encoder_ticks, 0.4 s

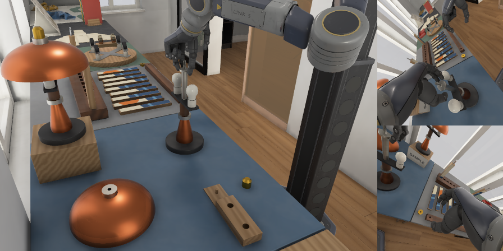R joints 94 49 -120 130 16 -71 45, 365 -208 1032, 0 0 -100, 100 3 0, 55, tips 15 12 124, 24 81 125, 6 82 125, -10 40 66, -22 40 59. L joints 43 57 -83 94 72 -64 -26, 464 55 1049, 0 1 -100, -33 95 1, 35, tips 15 -22 124, 24 -72 125, 6 -72 125, -10 -40 65, -22 -39 58. Torso joints 751. Base. Camera 643 876 1348, -20 -84 -51, -97 22 0
3116,2609,688,3533,2232,1245,2561,55,15,12,124,24,81,125,6,82,125,-10,40,66,-22,40,59,2534,2697,1099,3121,2871,1317,1749,35,15,-22,124,24,-72,125,6,-72,125,-10,-40,65,-22,-39,58,751,0,0,2048

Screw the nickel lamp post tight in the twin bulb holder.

3115,2608,689,3532,2233,1245,2560,55,15,12,124,24,82,125,6,82,125,-10,40,66,-21,40,59,2517,2583,1079,3269,2383,1209,2416,36,15,-21,124,24,-71,125,6,-72,125,-10,-40,65,-21,-39,60,751,0,0,2048
